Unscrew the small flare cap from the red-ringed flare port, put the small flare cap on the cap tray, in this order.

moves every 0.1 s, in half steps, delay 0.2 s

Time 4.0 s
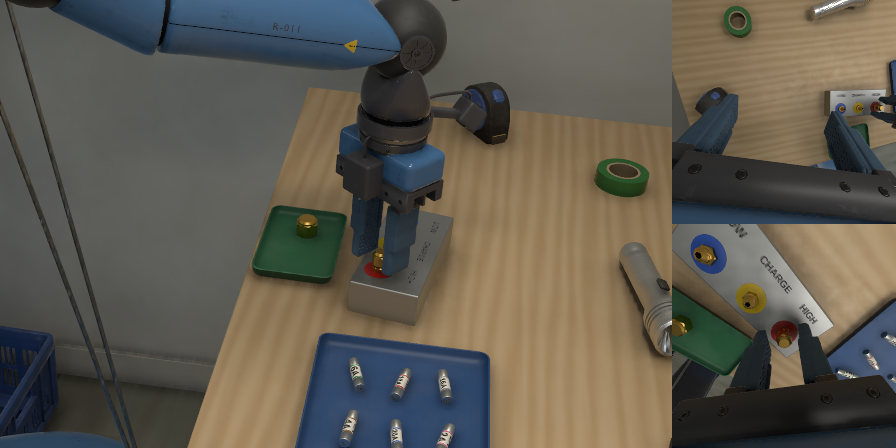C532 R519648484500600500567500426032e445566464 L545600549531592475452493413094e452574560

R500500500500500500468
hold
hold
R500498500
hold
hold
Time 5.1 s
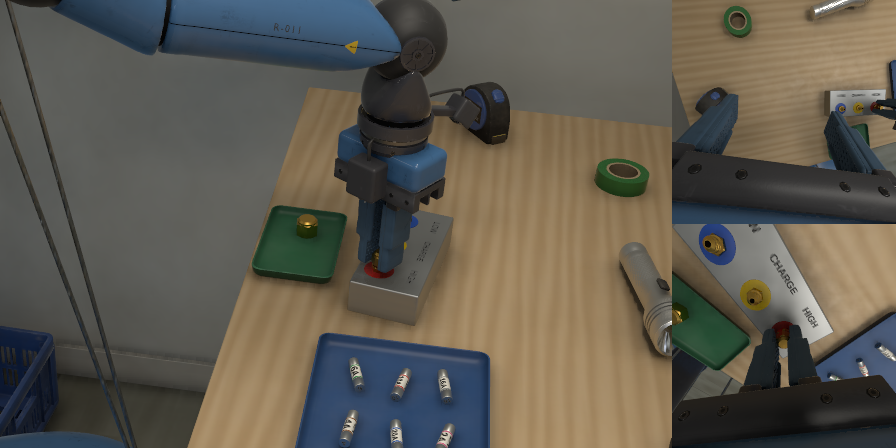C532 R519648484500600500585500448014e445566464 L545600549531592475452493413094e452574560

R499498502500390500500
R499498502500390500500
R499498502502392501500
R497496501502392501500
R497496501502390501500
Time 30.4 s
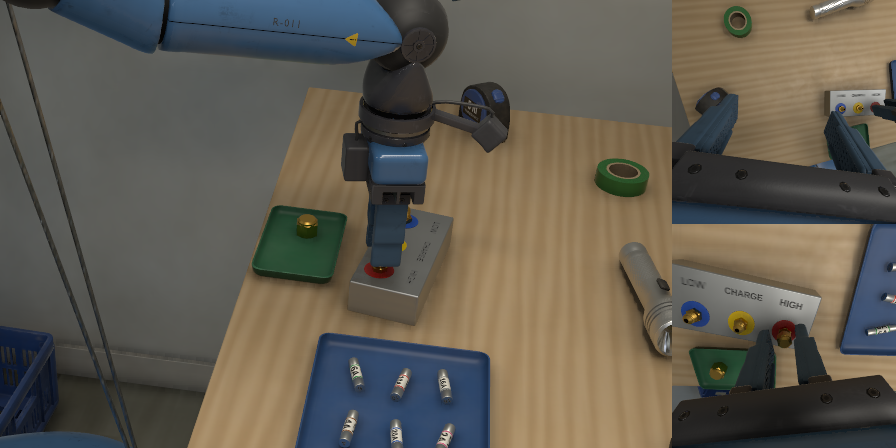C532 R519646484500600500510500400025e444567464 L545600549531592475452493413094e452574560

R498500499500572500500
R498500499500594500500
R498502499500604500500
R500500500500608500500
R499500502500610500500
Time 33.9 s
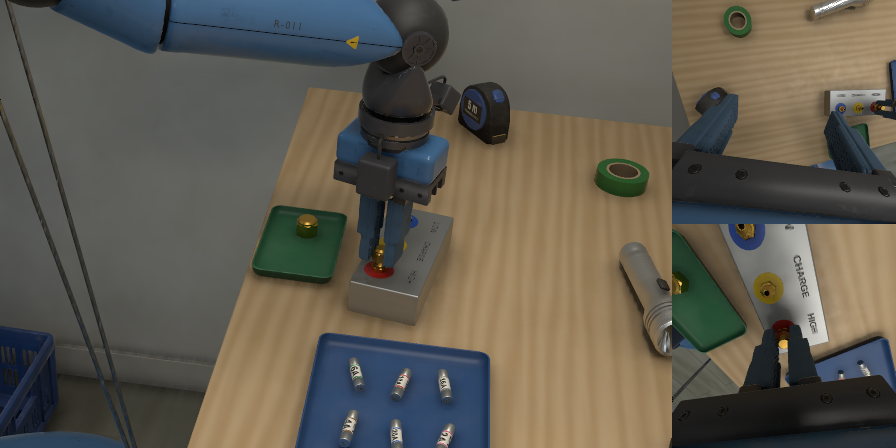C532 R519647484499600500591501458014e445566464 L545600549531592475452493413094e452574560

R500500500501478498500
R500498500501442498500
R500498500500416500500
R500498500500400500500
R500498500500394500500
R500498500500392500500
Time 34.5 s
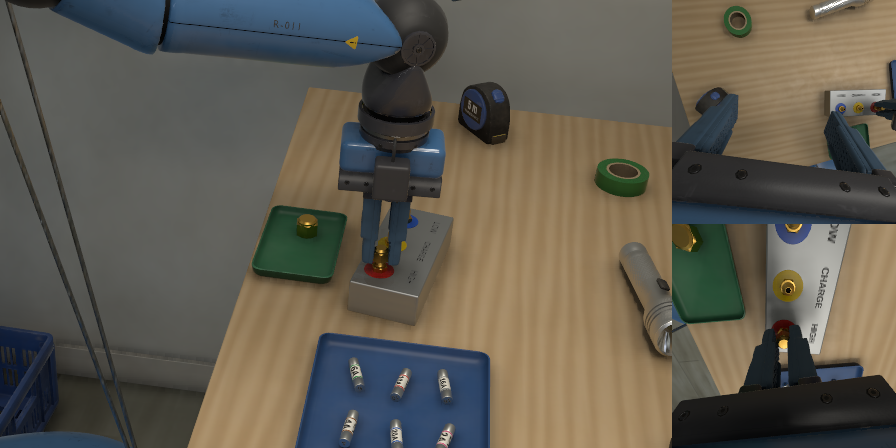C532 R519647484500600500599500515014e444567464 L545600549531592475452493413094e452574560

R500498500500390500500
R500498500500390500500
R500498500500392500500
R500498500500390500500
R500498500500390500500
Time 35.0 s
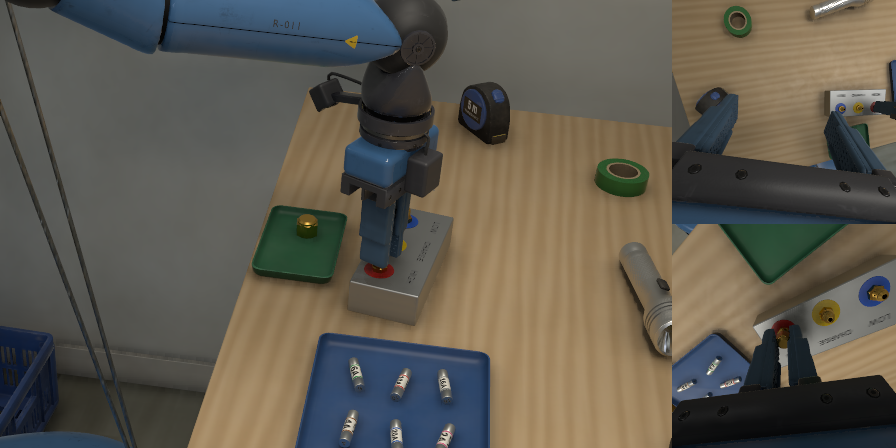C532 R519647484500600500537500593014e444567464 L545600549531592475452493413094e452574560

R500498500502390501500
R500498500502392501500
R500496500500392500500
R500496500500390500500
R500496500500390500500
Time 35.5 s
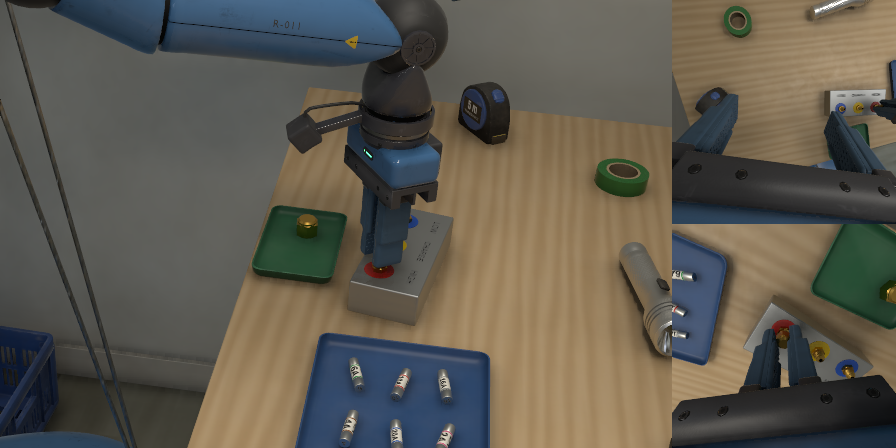C532 R519647484500600500438500579014e444567464 L545600549531592475452493413094e452574560

R500496500500392500500
R500496500500390500500
R500496500500390500500
R500496500502392501500
R500496500502392501500
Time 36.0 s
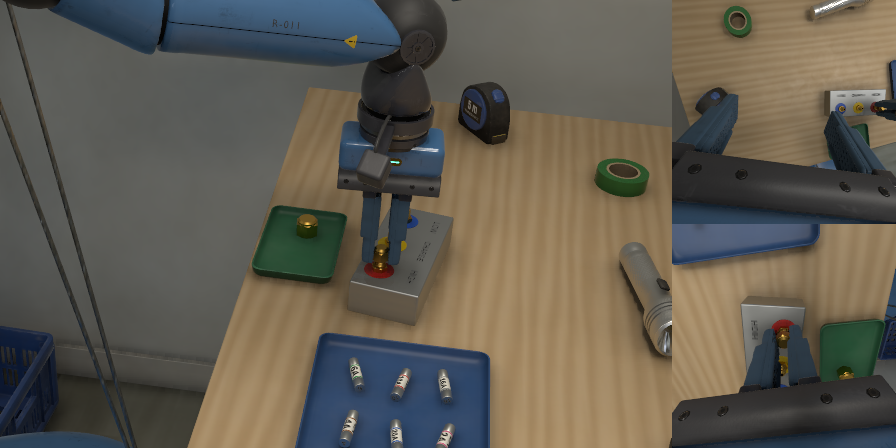C532 R519647484500600500401500485014e444567464 L545600549531592475452493413094e452574560

R500496500500392500500
R500496500500392500500
R500496500500390500500
R500496500500396500500
R500496500500408500500
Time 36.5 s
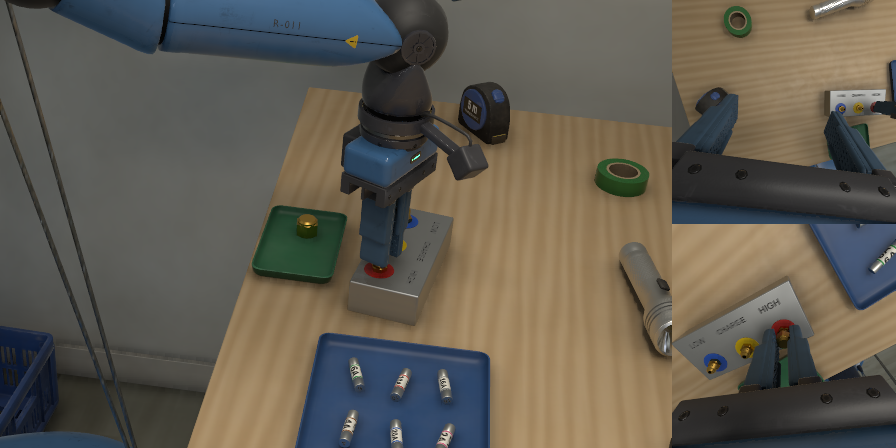C532 R519647484500600500462500407014e444567464 L545600549531592475452493413094e452574560

R500496500500438500500
R500496500500474500500
R500496500500494500500
hold
R500496500500500500511
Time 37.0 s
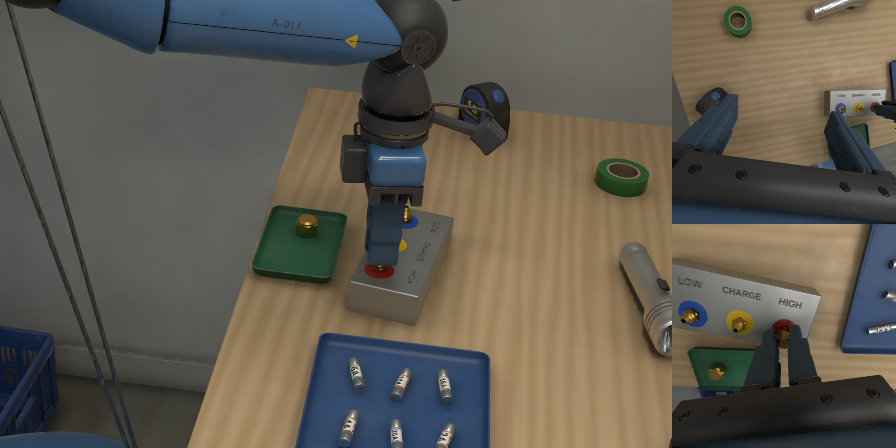C532 R519647484500600500509500400014e444567464 L545600549531592475452493413094e452574560

hold
hold
hold
hold
R498500499500522500500
R498500499500558500500
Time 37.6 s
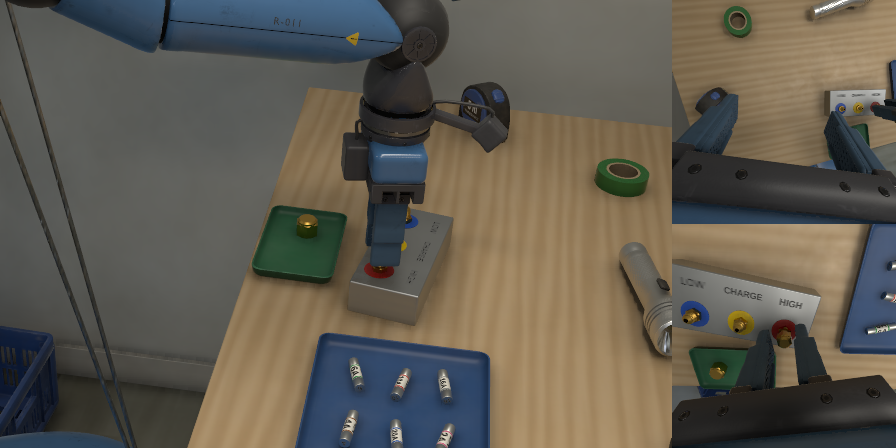C532 R519646484500600500509500400025e444567464 L545600549531592475452493413094e452574560

R498500499500584500500
R498500499500600500500
R497500501500608500500
R499500502500610500500
R500500500500608500500
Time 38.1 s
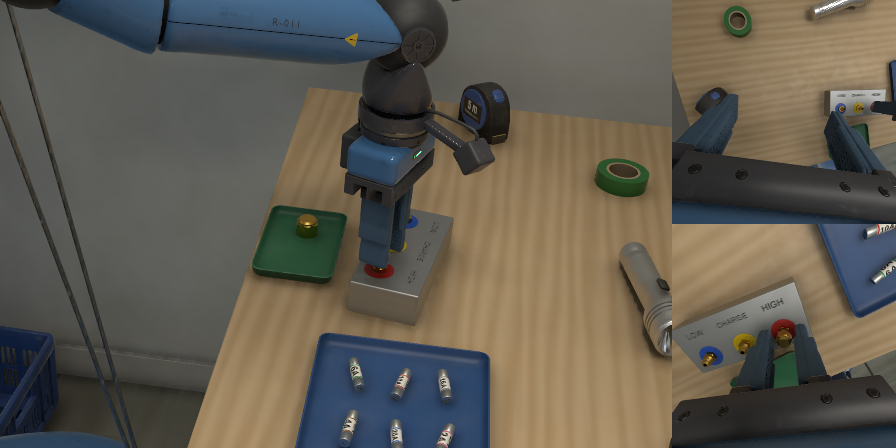C532 R519646484500600500435500424025e444567464 L545600549531592475452493413094e452574560

R500500500500608500500
R500500500500608500500
R500500500500608500500
R500500500500610500500
R500500500500610500500
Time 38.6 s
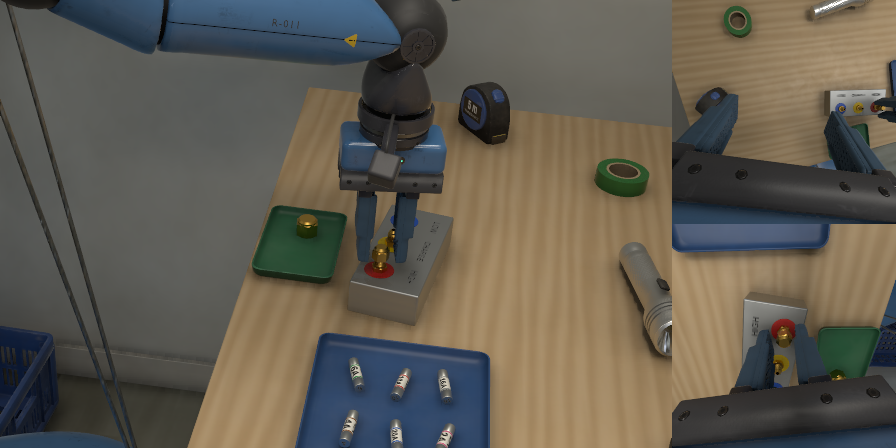C532 R519646484500600500401500517025e444567464 L545600549531592475452493413094e452574560

R500500500500608500500
R500500500500608500500
R498498499500610500500
R498498499500610500500
R500500500500608500500
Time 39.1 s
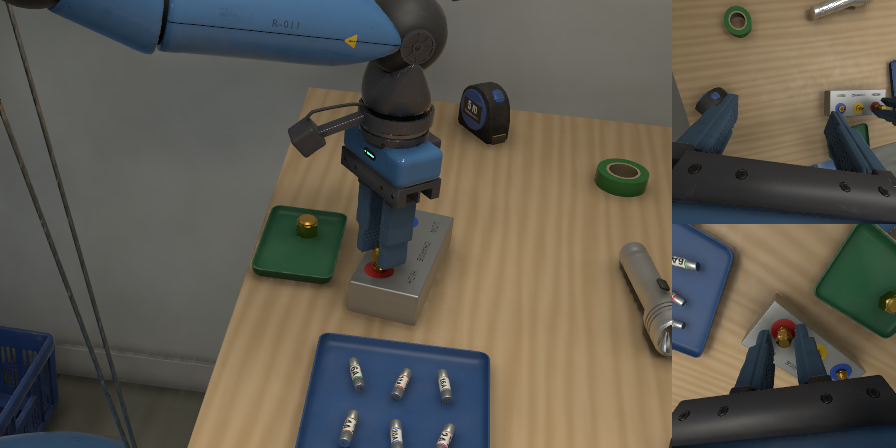C532 R519646484500600500466500594025e444567464 L545600549531592475452493413094e452574560

R500500500500608500500
R500500500500608500500
R500500500500610500500
R500500500500610500500
R500500500500608500500
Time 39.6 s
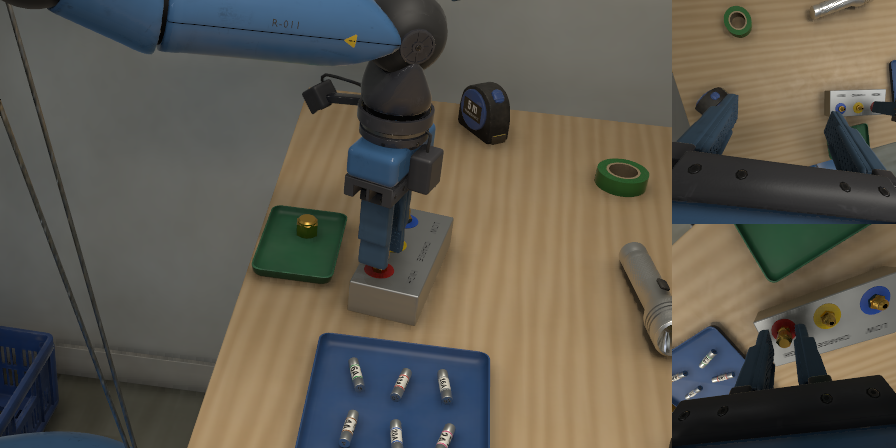C532 R519646484500600500564500577025e444567464 L545600549531592475452493413094e452574560

R500500500500608500500
R500498500500610500500
R500498500500604500500
R500500500500592500500
R500500500500562500500
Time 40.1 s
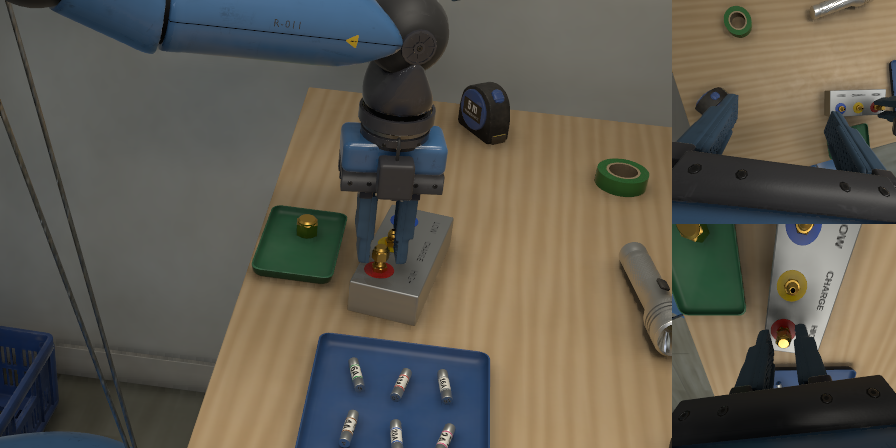C532 R519646484500600500599500485025e445567464 L545600549531592475452493413094e452574560

R500500500500526500500
hold
hold
R497498501500500500475
hold
R500500500
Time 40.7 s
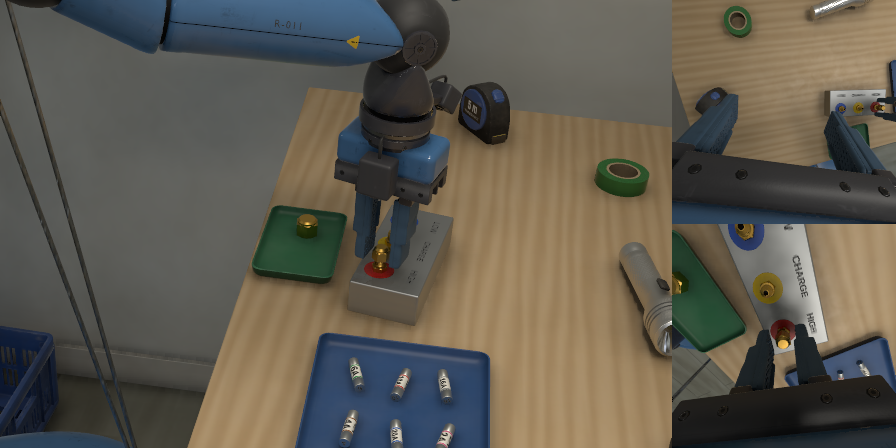C532 R519647484499600500591501458025e445567464 L545600549531592475452493413094e452574560

hold
hold
hold
hold
R500500500501472498500
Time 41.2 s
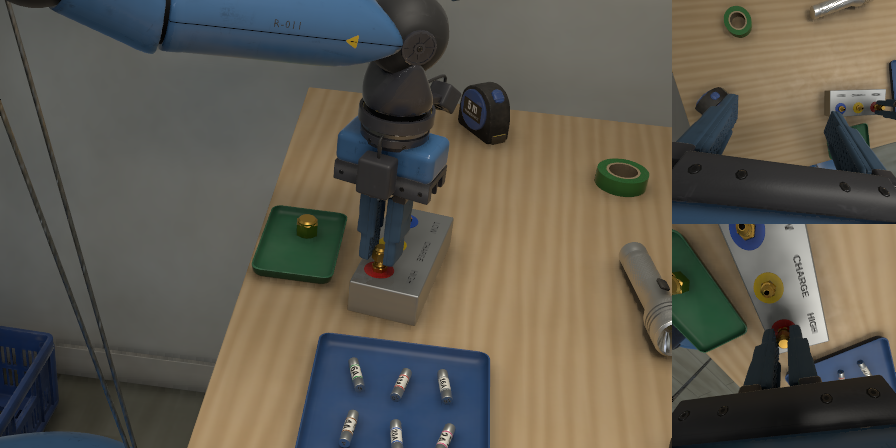C532 R519647484499600500591501458014e445566464 L545600549531592475452493413094e452574560

R500500500501430498500
R500498500500402500500
R500498500500392500500
R500498500500392500500
R500498500500392500500
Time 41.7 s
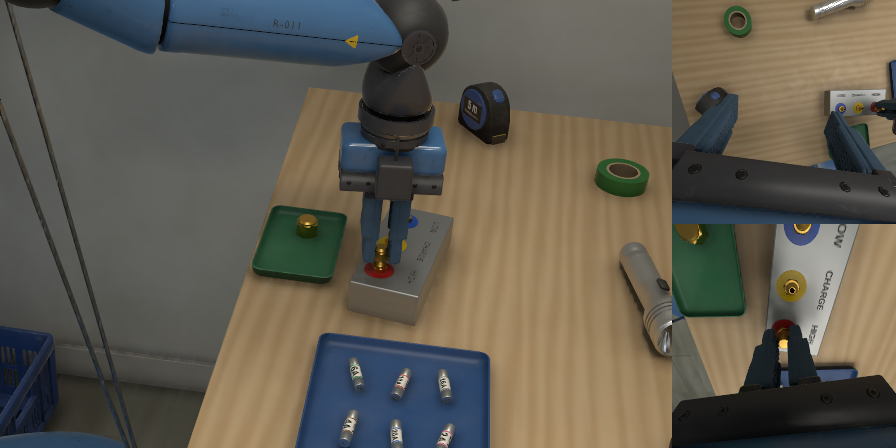C532 R519646484499600500597501523014e444567464 L545600549531592475452493413094e452574560

R500498500500390500500
R500498500501390498500
R500498500500392500500
R500496500500392500500
R500496500500390500500
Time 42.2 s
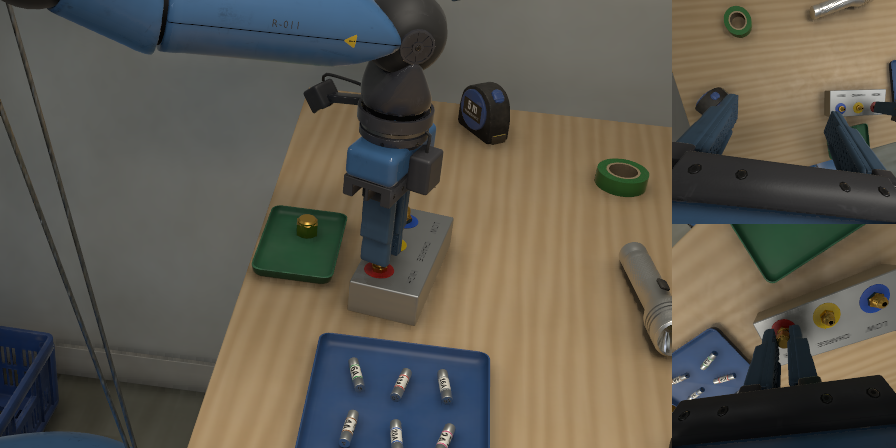C532 R519646484500600500529500596014e444567464 L545600549531592475452493413094e452574560

R500496500500390500500
R500496500500392500500
R500496500500392500500
R500496500500390500500
R500496500500390500500
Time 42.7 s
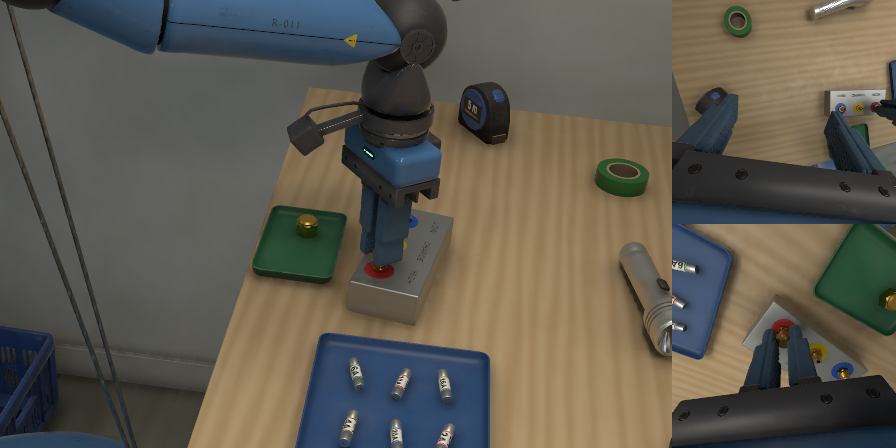C532 R519646484500600500432500573014e444567464 L545600549531592475452493413094e452574560

R500496500500392500500
R500494500500392500500
R500494500500390500500
R500494500500390500500
R500494500500392500500
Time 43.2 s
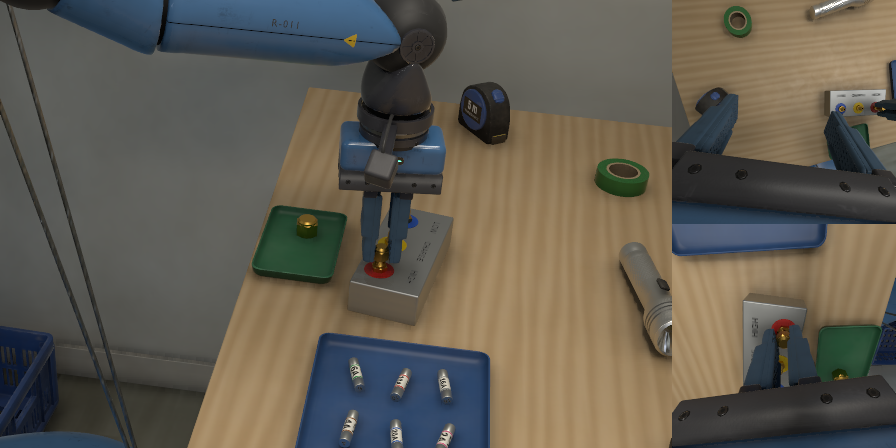C532 R519646484500600500402500478014e444567464 L545600549531592475452493413094e452574560

R500494500500392500500
R500494500500392500500
R500494500500394500500
R500494500500424500500
R500494500500466500500
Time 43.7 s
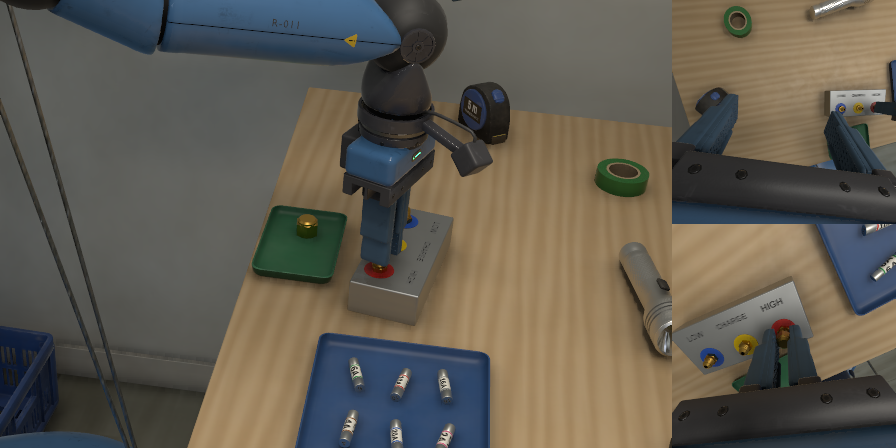C532 R519646484500600500468500405014e444567464 L545600549531592475452493413094e452574560

hold
hold
hold
hold
hold
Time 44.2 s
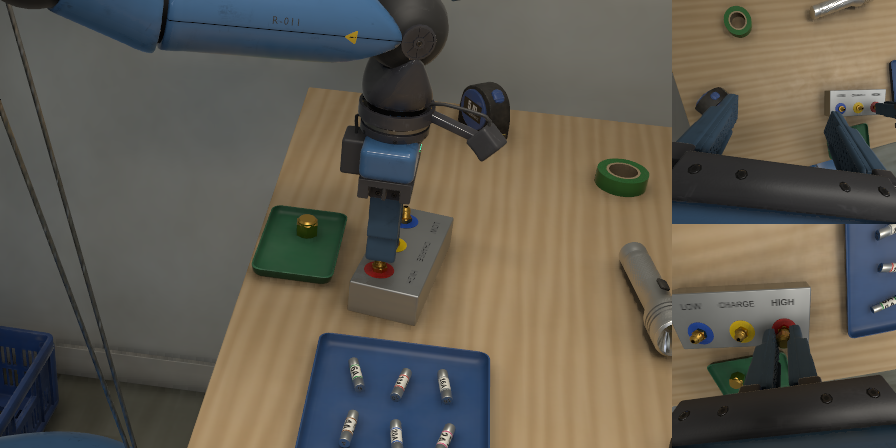C532 R519645484500600500483500401014e444567464 L545600549531592475452493413094e452574560

R496500500
hold
hold
hold
R500490500
R500478500
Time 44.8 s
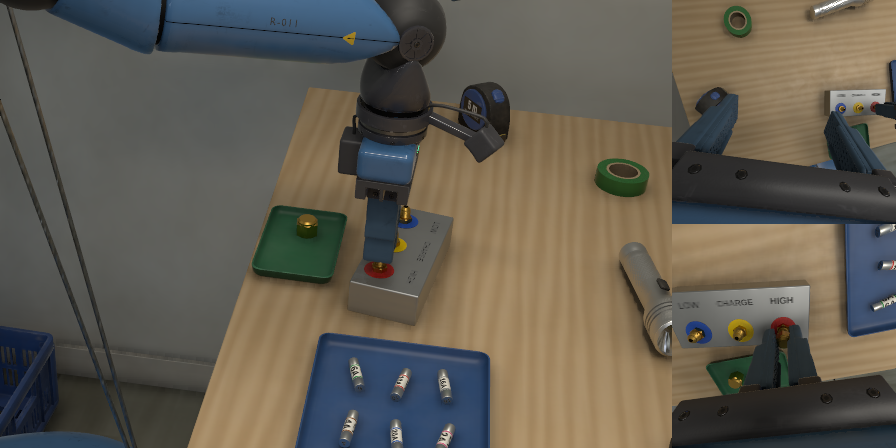C532 R518646484500600500483500401014e444567464 L545600549531592475452493413094e452574560

R492468507
R480466517
R457478534
R438492549
R431508554
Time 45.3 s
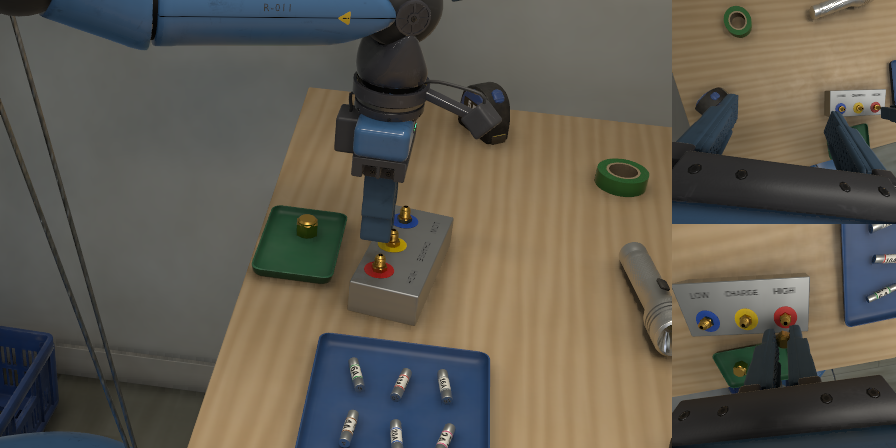C532 R515639487500600500483500402014e438570464 L545600549531592475452493413094e452574560

R436520550
R454536537
R474550520
R489552508
R498540504
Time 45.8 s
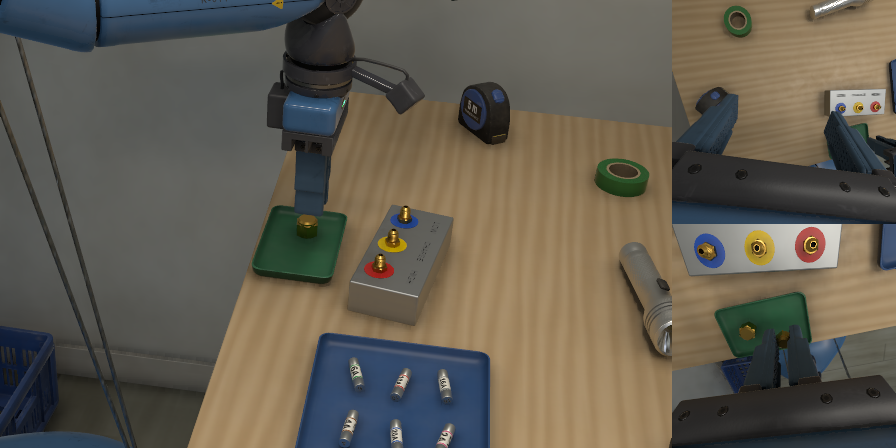C532 R500645499500600499483499401014e428573465 L545600549531592475452493413094e452574560

R502520501
R500506500
hold
hold
R498516499
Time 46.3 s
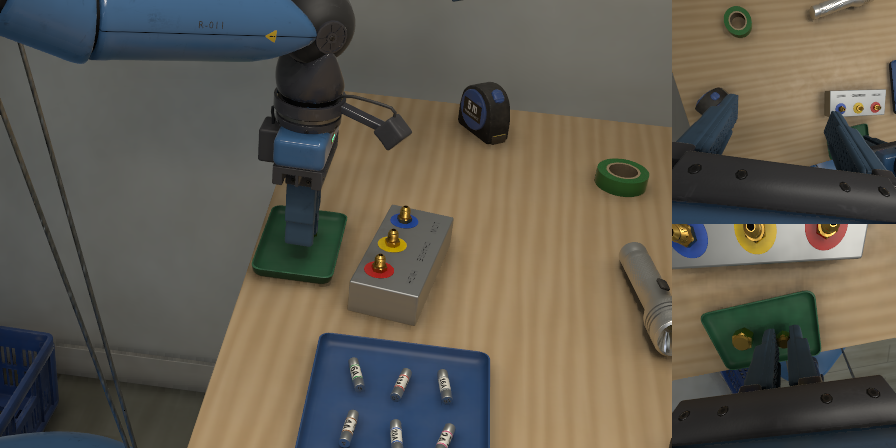C532 R499652500500600500483500402014e429572466 L545600549531592475452493413094e452574560

R500534500
R500530500
R500516500
R500506500
R500502500
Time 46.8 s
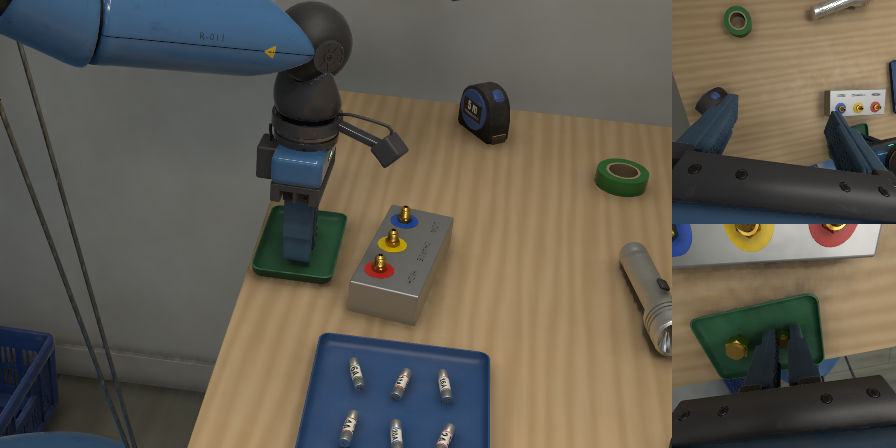C532 R499658499500600500483500401014e431572467 L545600549531592475452493413094e452574560

hold
hold
R500502500500500500516
hold
hold
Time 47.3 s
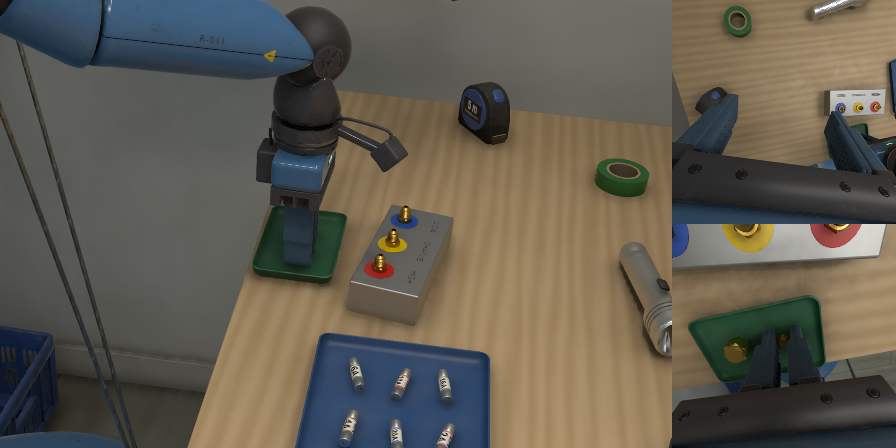C532 R499658500500600500483500401014e431572467 L545600549531592475452493413094e452574560

hold
R500496500
R498482499
R500468500501500498500
R504460502507500486500
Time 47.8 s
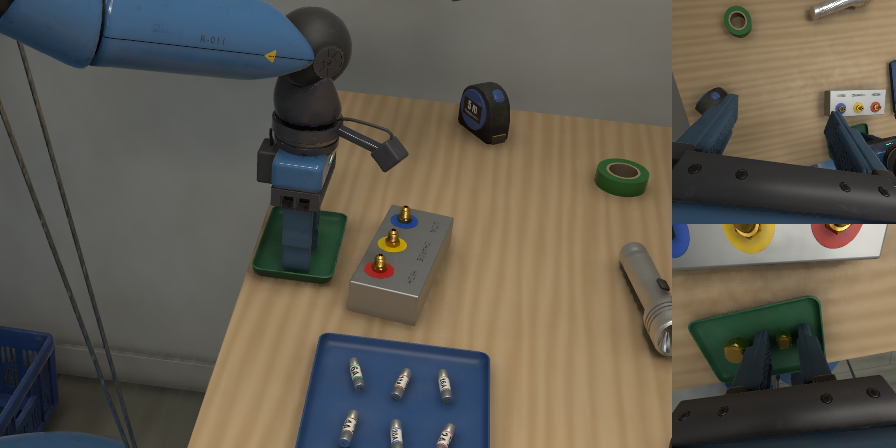C532 R499657499500600500483500401030e431572467 L545600549531592475452493413094e452574560

R507456504512500472500
R507454504516500465500 L498498499
R507452504517500464500
R508452502517500464500
R509452505517500464500
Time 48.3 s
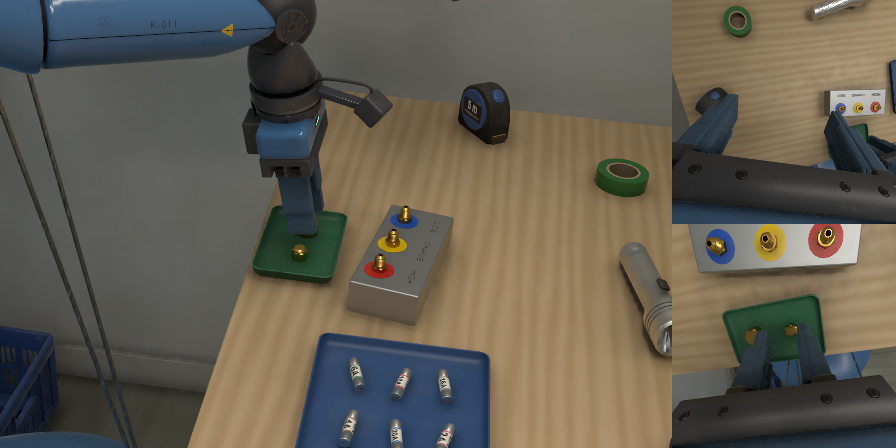C532 R501644500524596511485515402030e415576459 L545600549531592475452493413094e452574560

R511452506516500465500
R509452505516500465500
R507452504517500464500
R507452504517500464500
R507458504517500464500
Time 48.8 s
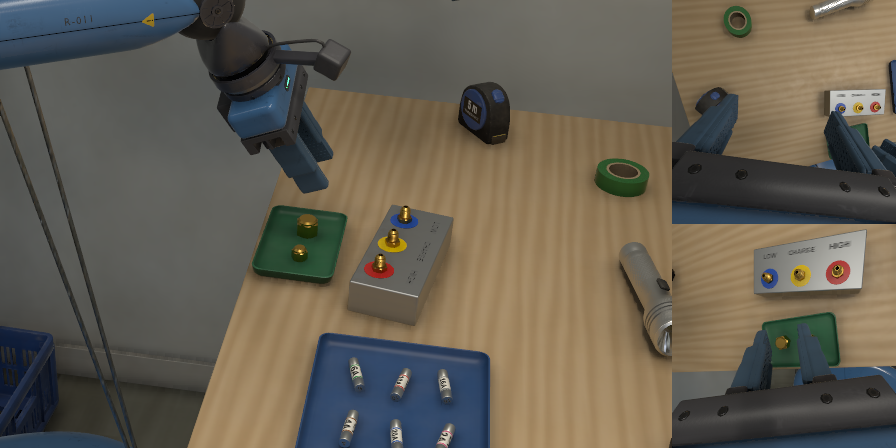C532 R503631501554580525493534406030e400577452 L545600549531592475452493413094e452574560

R505468503516500465500
R504482502510500480500
R502494501504498493500
hold
hold
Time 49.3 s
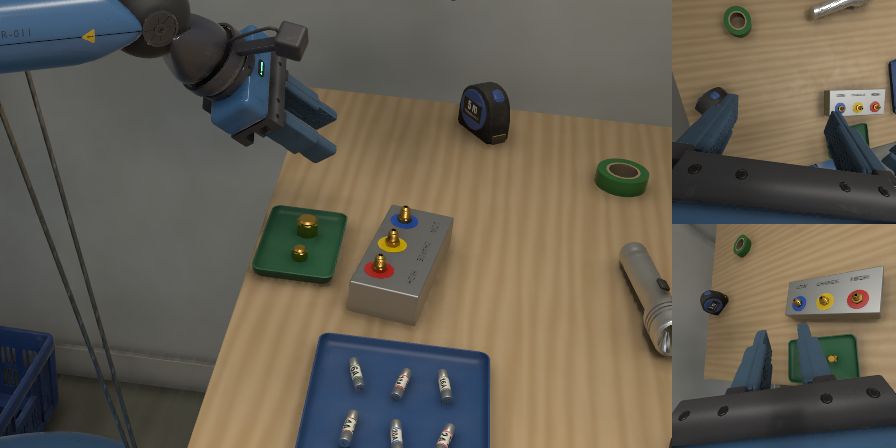C532 R504624502570563534502545411030e392576448 L545600549531592475452493413094e452574560

hold
hold
hold
hold
hold
hold
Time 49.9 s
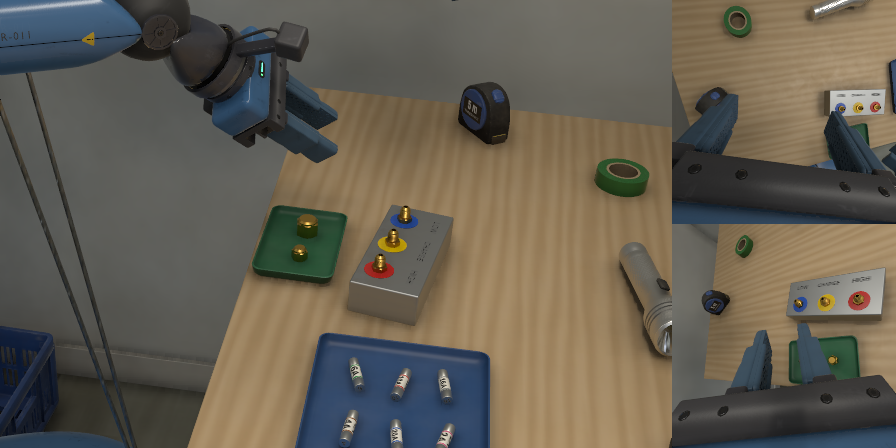C532 R504624502570563534503545411030e392576448 L545600549531592475452493413094e452574560

hold
hold
hold
hold
hold
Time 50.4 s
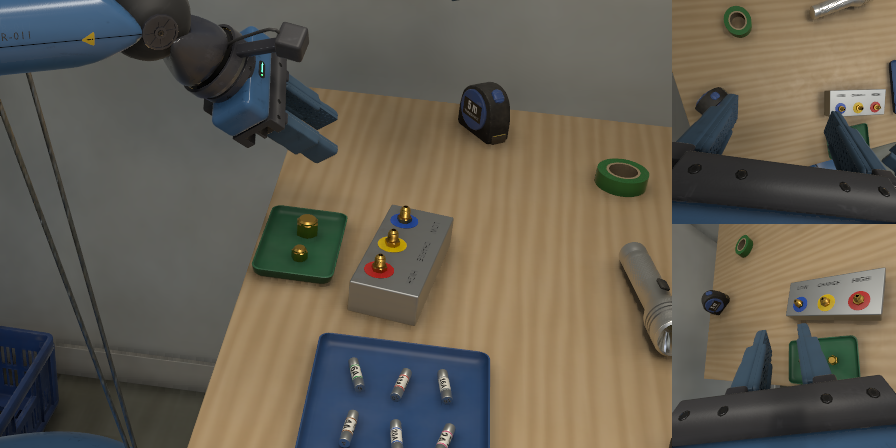C532 R504624502570563534503545411030e392576448 L545600549531592475452493413094e452574560

hold
